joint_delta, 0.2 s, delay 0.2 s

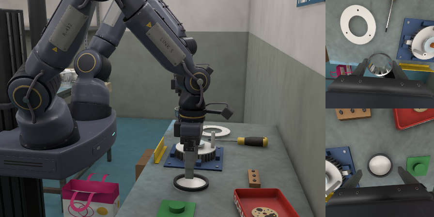R joints -9 40 -4 103 -26 42 26, 465 -169 56, 1 0 -100, -1 -100 0, 105. L joints -2 24 3 116 -31 45 28, 399 198 106, 1 0 -100, -1 -100 0, 69. Torso joints 505. Base. Camera 543 -1013 415, -17 95 -24, 98 18 0

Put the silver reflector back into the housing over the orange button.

R510501512500489501508500 L411564554406510579608497 B500500500
